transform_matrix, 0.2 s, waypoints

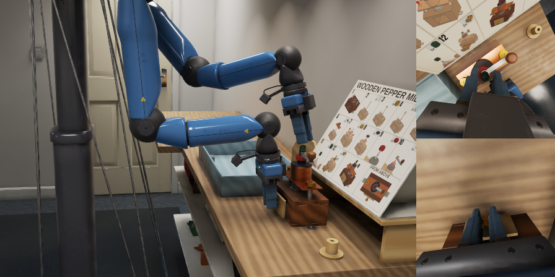R 439 -258 40, 10 0 -99, -1 100 0, 17. L 528 -259 225, 21 -22 -95, -71 -71 1, 28. Base. Camera 43 -1396 505, 18 96 -23, 98 -18 2
right matrix: -0.995 -0.006 0.104 0.439 -0.006 1.000 0.003 -0.258 -0.104 0.003 -0.995 0.040; gripper: 0.017
left matrix: 0.676 -0.707 0.209 0.528 -0.673 -0.708 -0.216 -0.259 0.301 0.006 -0.954 0.225; gripper: 0.028
base: 0.000 0.000 0.000

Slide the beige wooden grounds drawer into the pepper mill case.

right matrix: -0.995 -0.006 0.104 0.442 -0.006 1.000 0.003 -0.258 -0.104 0.002 -0.995 0.040; gripper: 0.000
left matrix: 0.676 -0.707 0.209 0.527 -0.673 -0.707 -0.216 -0.259 0.301 0.006 -0.954 0.226
